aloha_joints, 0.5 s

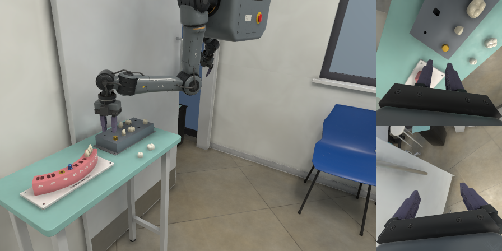R joints 85 35 -126 132 -84 -58 77, 360 -244 213, 51 -19 -84, -77 -54 -35, 94. L joints 1 -8 71 108 -22 -101 76, 199 558 117, 0 1 -100, -81 -58 -1, 31. Torso joints 646. Base. Camera -683 1121 618, 57 -70 -42, -76 -65 6
[0.022, -0.138, 1.235, 1.877, -0.377, -1.758, 1.323, 0.33, 1.483, 0.616, -2.205, 2.308, -1.461, -1.010, 1.341, 1.00, 0.646, 0.000, 0.000, 0.000]

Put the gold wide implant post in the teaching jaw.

[-0.082, -0.177, 1.076, 1.810, -0.219, -1.619, 1.672, 0.33, 1.483, 0.618, -2.205, 2.309, -1.459, -1.011, 1.338, 1.00, 0.646, 0.000, 0.000, 0.000]
